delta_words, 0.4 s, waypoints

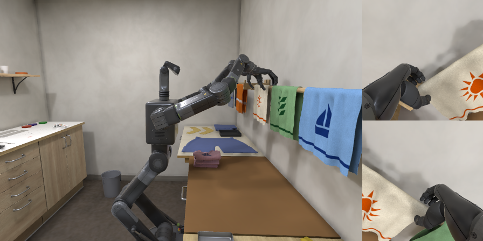R 525 32 1315, 37 93 -2, 93 -37 -6, 42, tips 15 18 125, 21 75 125, 4 75 125, -13 75 122, -28 77 109. L 540 30 1578, 38 92 -3, -92 38 6, 41, tips 15 -18 124, 21 -75 125, 4 -75 125, -13 -75 122, -28 -78 109. Base. Camera 1390, 0 18 98, 100 1 0

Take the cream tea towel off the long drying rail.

R right 0 close 11t500506500i500494500m500495500r500494500l501494500 L right 0 close 9t500495500i499503500m500505500r500506500l500507500 B500500500
